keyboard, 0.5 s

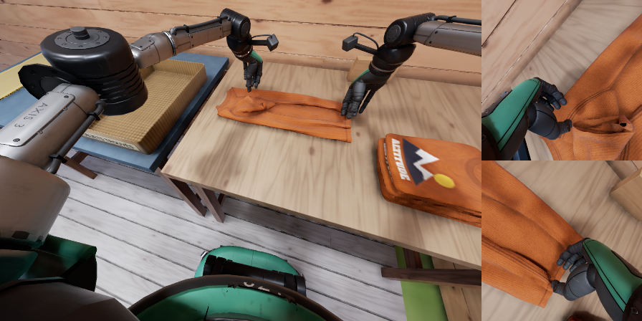R 338 371 417, -15 87 -48, 28 50 82, 28, tips 14 25 124, 21 68 125, 4 69 125, -13 69 122, -28 71 109. L 30 360 571, -7 99 -11, -49 -13 -86, 28, tips 14 -25 124, 21 -69 125, 4 -69 126, -13 -69 122, -28 -71 110. Base. Head 11 46. Camera 1219, -3 84 54, 100 4 0

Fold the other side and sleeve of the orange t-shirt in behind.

R> d2 r24 w7 i7 l2 z4 thumb 0 -2 0 index 0 2 0 middle 0 1 0 ring 0 1 0 little 0 2 0 L> d1 r25 w1 i3 q1 l2 z3 thumb 1 2 0 index 0 -2 0 middle 0 -1 0 ring 0 -1 0 little 0 -1 0
